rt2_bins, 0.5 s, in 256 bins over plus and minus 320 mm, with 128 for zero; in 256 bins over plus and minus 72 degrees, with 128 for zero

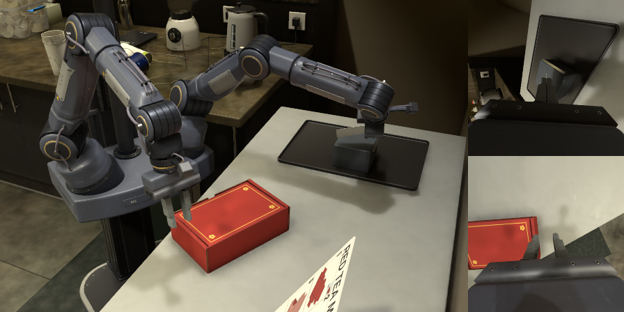R 533 -108 152, 17 1 -99, 5 -100 0, 28. L 514 523 164, -44 58 -69, 48 -49 -72, 0. Base. Camera 1287 -464 796, -71 48 -51, 57 82 -3

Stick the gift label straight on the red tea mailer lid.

0 128 128 128 128 128 128 190 121 90 139 83 91 186 255 128 128 128
